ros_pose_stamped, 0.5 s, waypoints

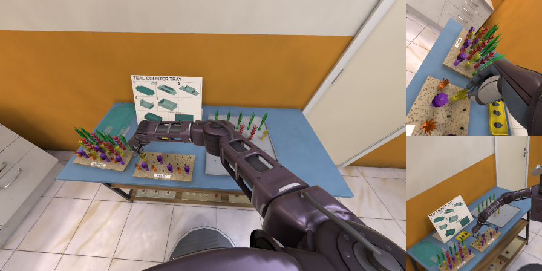R 526 202 112, 0 0 -100, 58 82 0, 0, tips 13 33 104, 20 46 105, 5 45 103, -8 34 55, -18 33 50. Base. Head -12 50. Camera 127 -16 647, 63 -13 -77, -20 -98 0
pose: {position: {x: 0.5265, y: 0.2024, z: 0.1120}, orientation: {x: -0.302, y: -0.953, z: -0.001, w: 0.001}}
gripper: {position: 0.0002}
thumb: {thumb_x: 0.0127, thumb_y: 0.0327, thumb_z: 0.1037}
index: {index_x: 0.0196, index_y: 0.0461, index_z: 0.1050}
middle: {middle_x: 0.0051, middle_y: 0.0450, middle_z: 0.1035}
ring: {ring_x: -0.0077, ring_y: 0.0339, ring_z: 0.0554}
little: {little_x: -0.0181, little_y: 0.0327, little_z: 0.0500}
base: {forward: 0.0000, left: 0.0000, turn_left: 0.000}
head: {pan: -0.203, tilt: 0.872}

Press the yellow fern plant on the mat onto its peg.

pose: {position: {x: 0.5248, y: 0.2010, z: 0.0984}, orientation: {x: -0.303, y: -0.953, z: 0.000, w: 0.001}}
gripper: {position: 0.0048}
thumb: {thumb_x: 0.0125, thumb_y: 0.0311, thumb_z: 0.1051}
index: {index_x: 0.0206, index_y: 0.0473, index_z: 0.1059}
middle: {middle_x: 0.0060, middle_y: 0.0488, middle_z: 0.1072}
ring: {ring_x: -0.0087, ring_y: 0.0339, ring_z: 0.0554}
little: {little_x: -0.0175, little_y: 0.0324, little_z: 0.0498}
